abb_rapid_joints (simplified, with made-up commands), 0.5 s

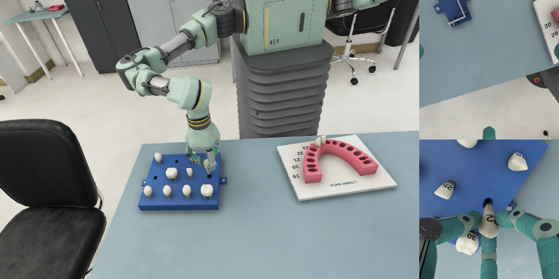R joints 74 59 -74 106 -136 115 108, 466 -340 89, 0 0 -100, 20 98 0, 17, tips 0 -17 146, 15 8 146, -14 8 146. L joints 116 39 -107 69 -112 120 -103, 576 323 291, 0 0 -100, 0 -100 0, 142, tips 0 82 147, 71 -41 147, -71 -41 147. Torso joints 296. Base. Camera 987 -313 628, -76 -1 -65, 9 99 -13
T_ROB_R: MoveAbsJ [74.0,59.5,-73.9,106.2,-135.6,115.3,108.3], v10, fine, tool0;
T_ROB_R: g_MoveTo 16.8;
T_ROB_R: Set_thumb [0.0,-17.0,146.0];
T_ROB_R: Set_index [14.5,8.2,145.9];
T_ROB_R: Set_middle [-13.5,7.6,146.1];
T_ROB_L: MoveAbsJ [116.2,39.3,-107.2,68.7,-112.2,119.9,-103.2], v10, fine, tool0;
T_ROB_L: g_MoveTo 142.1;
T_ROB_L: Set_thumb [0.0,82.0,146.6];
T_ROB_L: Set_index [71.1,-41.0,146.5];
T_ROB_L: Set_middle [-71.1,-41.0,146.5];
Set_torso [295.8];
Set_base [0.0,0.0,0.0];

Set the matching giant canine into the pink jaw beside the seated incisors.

T_ROB_R: MoveAbsJ [84.0,49.4,-76.0,111.9,-133.7,124.3,101.5], v300, fine, tool0;
T_ROB_R: g_MoveTo 1.8;
T_ROB_R: Set_thumb [0.0,-2.7,138.9];
T_ROB_R: Set_index [-4.5,-2.6,133.8];
T_ROB_R: Set_middle [6.0,-2.9,133.7];
T_ROB_L: MoveAbsJ [116.2,39.2,-107.2,68.7,-112.2,119.9,-103.2], v10, fine, tool0;
Set_base [0.1,0.0,0.0];
